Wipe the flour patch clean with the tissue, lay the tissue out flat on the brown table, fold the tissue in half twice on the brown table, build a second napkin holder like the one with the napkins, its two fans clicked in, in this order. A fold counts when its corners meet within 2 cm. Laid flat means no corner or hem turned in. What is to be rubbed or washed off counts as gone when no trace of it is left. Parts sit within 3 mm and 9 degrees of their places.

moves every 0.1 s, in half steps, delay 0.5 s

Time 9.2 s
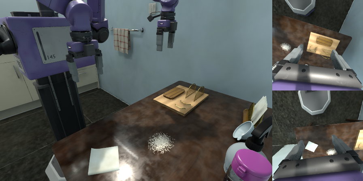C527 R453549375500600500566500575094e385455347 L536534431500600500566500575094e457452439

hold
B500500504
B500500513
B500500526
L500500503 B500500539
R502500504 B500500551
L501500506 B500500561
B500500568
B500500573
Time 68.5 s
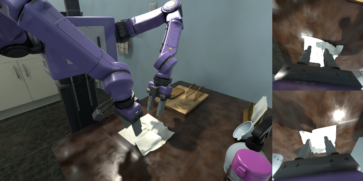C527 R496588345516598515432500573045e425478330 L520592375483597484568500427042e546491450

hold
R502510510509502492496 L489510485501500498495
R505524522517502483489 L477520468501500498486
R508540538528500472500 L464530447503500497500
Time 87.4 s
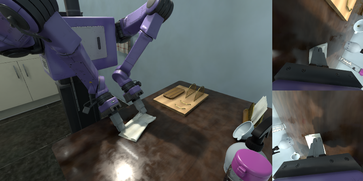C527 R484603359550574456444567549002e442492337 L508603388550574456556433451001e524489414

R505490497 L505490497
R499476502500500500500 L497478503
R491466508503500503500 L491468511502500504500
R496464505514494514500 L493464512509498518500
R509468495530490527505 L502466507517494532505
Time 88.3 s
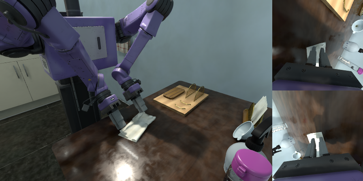C527 R484599360550575457444566550015e441490337 L508599389550575456557434451014e523487415

R539464481549482532500e453552441 L517466488522492555500e528492583
R531470481543482530500 L513470487520494548500e543522574
R521476487537486525500 L510476490517496540500e546536561
R512484495523490516500 L506486499511498525500
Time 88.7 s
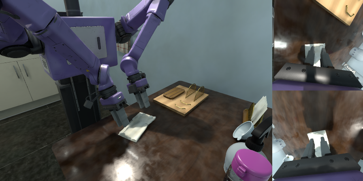C527 R487594357534592481428539557023e428481331 L510594389529591471574459446022e530475432

L502494501505500512500
hold
hold
hold
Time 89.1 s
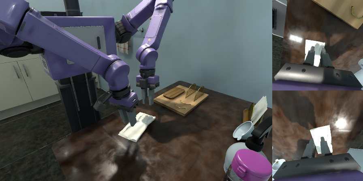C527 R493588353517598510417508556023e420486322 L513588387501599485584491447022e535472448

R509512520508500494500 L508510494503500497495
R518522544519500487500 L517522486505500497485
R528534570532500480500 L526536475509500495500
R535540580540500476500 L531546466511500493494
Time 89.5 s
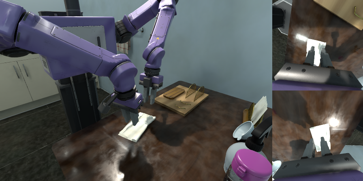C527 R495586353511598518415500553023e419491319 L513587387493599488585500447022e538476452

R535542580540500476500 L529548467511500493500
R531542569536500478500 L522546474508500494500
R521540551524500483500 L514542483
R510540529 L506538489503500497500
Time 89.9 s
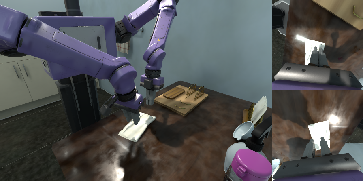C527 R496589357516596524415501553023e419493319 L515589386494599490585500447005e538476450

R505540512e507538501 L502536491
R502538504 L498532493e502522481
R500528500 L487522503
L477510512
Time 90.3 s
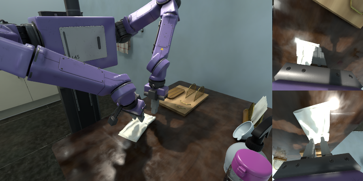C527 R502596370527585545415500553023e420507316 L520597381498600496585500447000e538481439

R500502500500500500497 L471502520
R499502502500500500509 L467500522
L467500522
L467500522
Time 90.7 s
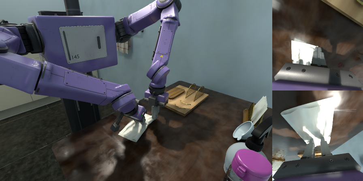C527 R503603373530583547415500553023e421515316 L520604379498600497585500447000e538485434

L467500525
L464500525
L464500525e488488493
L461500525
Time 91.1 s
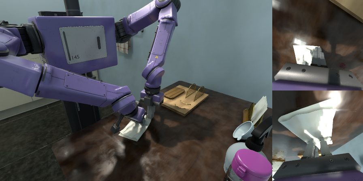C527 R503604373530583547415500553022e421516316 L515604382499600497585499447000e536484433

L461502525
R500498500 L464500525500500500510
R498482499 L470492524499500502507
R497462495497500500503 L479478522497500503514
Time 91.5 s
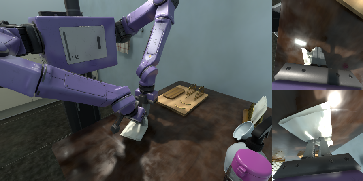C527 R503604373530583547415500553022e421516316 L509604386499600497585499447000e533481431

R490448474488500508500 L506450515493500505500
R481444451477500515503 L531426507489500507514e533470605
R474444427467500522500 L540418502488500508500
R472444417463500524500 L537430502488500508500
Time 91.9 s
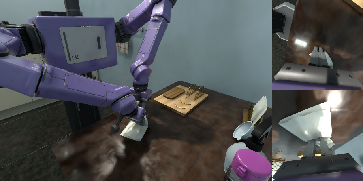C527 R503603373530583547415500553022e421516316 L503604391499600497585499447010e530479429

R472452420464500522500 L524454499
R476460434472500518500 L511478499
R485476459483500512500
R494488479492500506503
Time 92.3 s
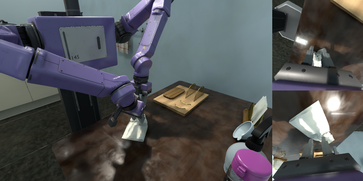C527 R501595367526588540415500553028e420508316 L504595393496600492585499447028e531473437

R498498493
hold
hold
hold
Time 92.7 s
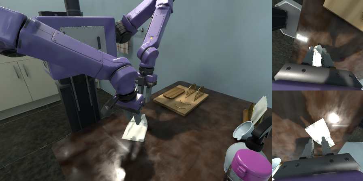C527 R497587355515596522415501553028e419494318 L508588393493599488585500447028e536472452

hold
R501504514505488497511 L493506502500488500512
R503508531512474495531 L486512504500474500533
R506512549520456491500e501560483 L478518505500458500500e466476454
R507514558526448490510e506574484 L472522506500448500512e455472442
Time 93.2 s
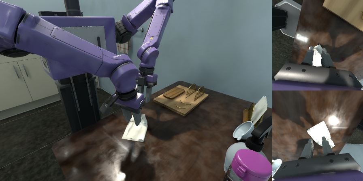C527 R496586353513597520415500553031e419492319 L508588393493599488585500447028e535472452

R505514553525450492500e507570488 L474522507500450500500e451474439
R506512543521460494500 L479518506500460500500e455478448
R503506528512476495500 L488510505499476502500e471486469
Le487494487
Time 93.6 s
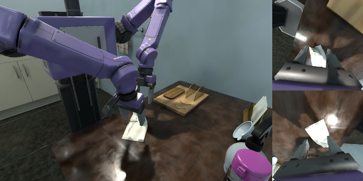C527 R497587356512596526411500545062e419494318 L507589393494599487589500455061e534470450

hold
L500500500
hold
hold
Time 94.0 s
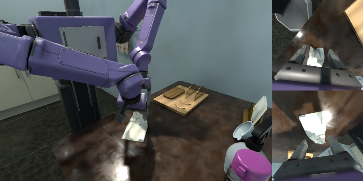C527 R498589365507591541402499518072e421506316 L503592394498599486598499481072e526466440

hold
L506502489506496505482
L514506480511492512460
L522510467518486520468
L528514463521484525475
L526518465520484526500
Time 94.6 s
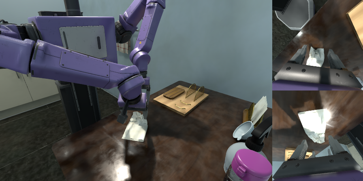C527 R498589366507590543401500516072e421507316 L502593395498599486599500484072e524465438

L518520471515486523500
L508528481510490513500
L499536489
L493542496
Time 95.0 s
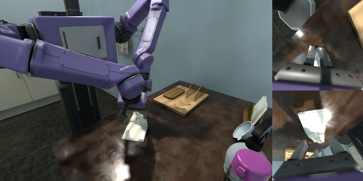C527 R498589366507590543401500516072e421507316 L504594392493599491599506488022e530470439

L491542498500500500500
L494528501
L497514500
R500500500
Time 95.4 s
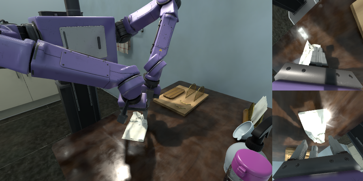C527 R498589366507590543401500516072e421507316 L508597386480598500598520498003e539482440

hold
hold
hold
hold
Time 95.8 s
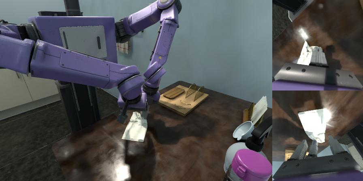C527 R498589366507590543401500516072e421507316 L507604386479598501598521499003e539486435

L498502499499500494500
L497504500499500489500
L497506500
L497506500
hold
L499504502502500501508
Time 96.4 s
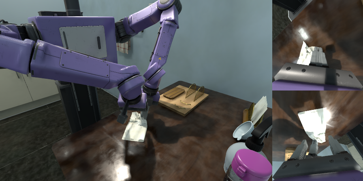C527 R498589366507590543401500516072e421507316 L507605386479598501598521499003e539486435

L496504502
L492502501500500503511
L490502502
L492504501501500498508
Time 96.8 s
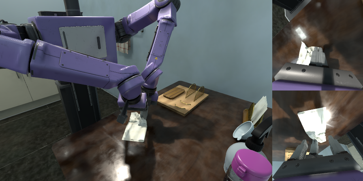C527 R498589366507590543401500516072e421507316 L506605385484599500599516498003e536484432

L489504501502500494500
L489504501502500491508
L487504500500500490500
L492504501499500492500
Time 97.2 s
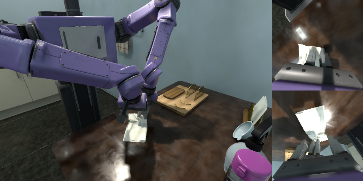C527 R498589366507590543401500516072e421507316 L505605385484599500599516499019e535484431

hold
L496502502
hold
hold
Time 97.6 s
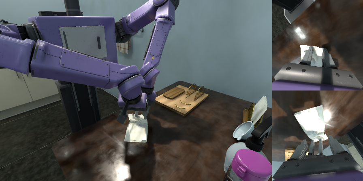C527 R498589366507590543401500516072e421507316 L504605386487599501599513499035e532482429

hold
L499502502502502501500
L499502502502502501508
L497504500501502498500
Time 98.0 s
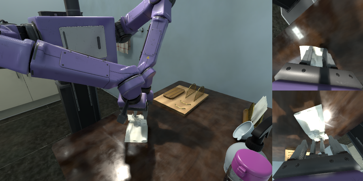C527 R498589366507590543401500516072e421507316 L503605386491600500600509499035e529479426

L496506502499502494508
L492506501501500493500
L492506501501500493508
L489504501502500494500
L489504501501500496508
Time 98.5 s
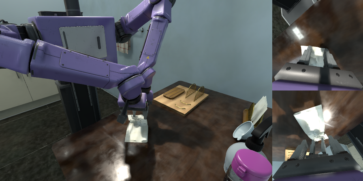C527 R498589366507590543401500516072e421507316 L502605386490600501600510498043e529479426

L489504501500500497500
L489504501500500497508
L489504501
L489504501501500498507
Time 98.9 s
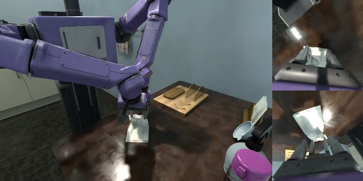C527 R498589366507590543401500516072e421507316 L501605386495600501600505498059e524477422

L489504501500500500500
L489504501
hold
hold
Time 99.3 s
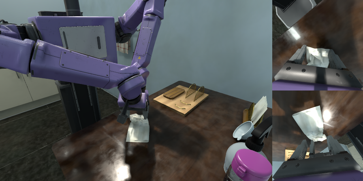C527 R498589366507590543401500516072e421507316 L500605386498600500600502497075e520476419

hold
L497502500
L497498500501500511500
L500494500499500520494
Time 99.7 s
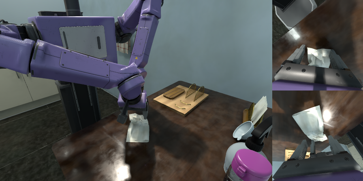C527 R498589366507590543401500516072e421507316 L498605386499600500600501498082e517475418

L503492500500500526500
L507492501501500527489
L510496500501500521500
L513498500500500516493
L513500500
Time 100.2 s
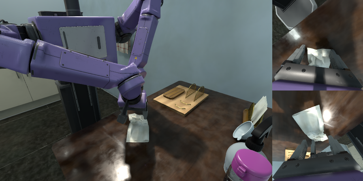C527 R498589366507590543401500516072e421507316 L498605386498600500600502497082e518475418

L511502499
L506504499500500497500
L503504500501498493500
hold
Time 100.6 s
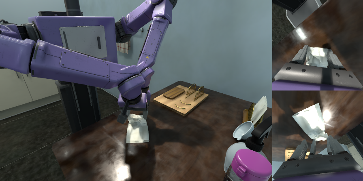C527 R498589366507590543401500516072e421507316 L499604386484599501599516498065e531481428

hold
hold
hold
L499504502500500500504
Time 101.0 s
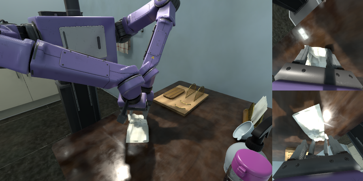C527 R498589366507590543401500516072e421507316 L500604386481598500598519497058e535483431

L497504500500500497500
L497506500501500493500
L499508502500500487500
L499508502501500486500
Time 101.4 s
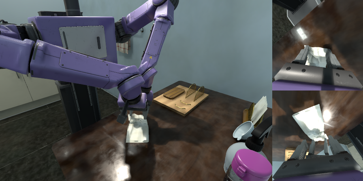C527 R498589366507590543401500516072e421507316 L500604385484599500599516498058e533482429

L499510502500500484500
L499508502500500484500
L499508502500500487500e459488471
hold
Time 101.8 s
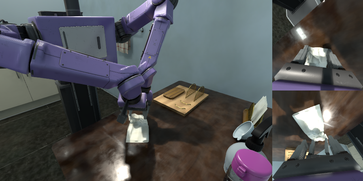C527 R498589366507590543401500516072e421507316 L500604386485599500599515498062e531481427

L500504500500500497500
L502504501
hold
hold
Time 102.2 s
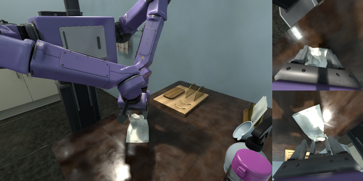C527 R498589366507590543401500516072e421507316 L500605386495600500600505498062e522476421

L500502500501500506500
L500500500501500508497
L502500501501500508500
L502502501
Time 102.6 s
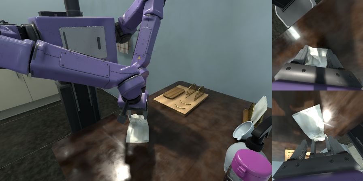C527 R498589366507590543401500516072e421508316 L500605386499600500600501498062e519476419

L502504501500500500500
L500506500501500496500
L500506500501500493500
L500508500501500493500
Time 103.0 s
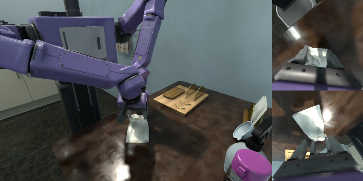C527 R498589366507590543401500516072e421508316 L500605386497600500600503498059e521476421

L502506501499500494500
hold
hold
hold
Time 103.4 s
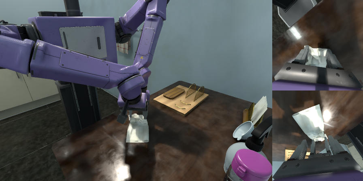C527 R498589366507590543401500516072e421508316 L500605386496600500600504498059e522477421

L499504502502500501504
L497506500502500501509
L494506501
L493506499500500500505
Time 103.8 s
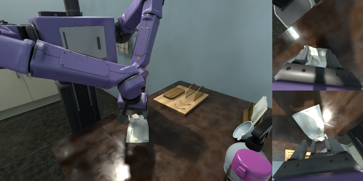C527 R498589366507590543401500516072e421508316 L500605386500600500600500498059e518475418

L492504501
L492504501500500500505
L492504501
L492504501
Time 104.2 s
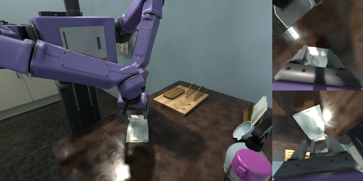C527 R498589366507590543401500516072e421508316 L500605386500600500600500498068e518475419

hold
hold
hold
hold
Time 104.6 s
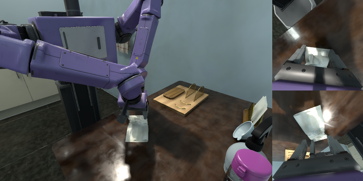C527 R498589366507590543401500516072e421508316 L499605386500600500600500498077e517475418

L497500500501500511500
L497494500501500521500
L500492500500500528500
L502492501500500528500
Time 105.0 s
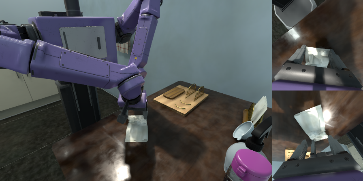C527 R498589366507590543401500516072e421508316 L498605386500600500600500498077e516475417

L502494501501500521500
hold
hold
hold
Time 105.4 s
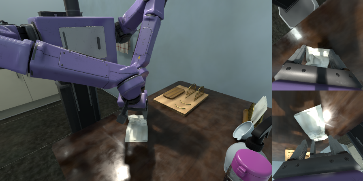C527 R498589366507590543401501516072e421508316 L498605386493600500600507498078e521476420

hold
R501512498511500499490 L501488498
R501524496523500498476 L501478496500500497486
R501534493535500495500 L506478489500498487500
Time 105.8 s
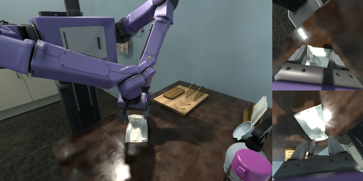C527 R498589366507590543401500516072e421507316 L498603386482598500598518498077e532481429

R498540493539500493500 L508490484500496474484
R498544496531500494500 L510504482500494472500e431468446
R498546499 L507514485501496477500e441482449
R500546503 L506522492500496487500e465500461
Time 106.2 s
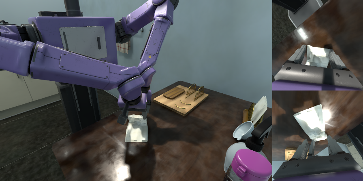C527 R498590366508589546401500516051e420508316 L499602386482598500598518498078e532481429

R503542505 L504526498e480510471
R502528504 L503520500
hold
R498506499500500500500
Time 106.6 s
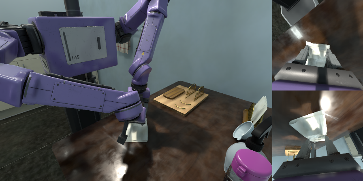C527 R498597365510577563401500516048e417521314 L500601383495600500600505500058e524476424

hold
L500502500
hold
hold
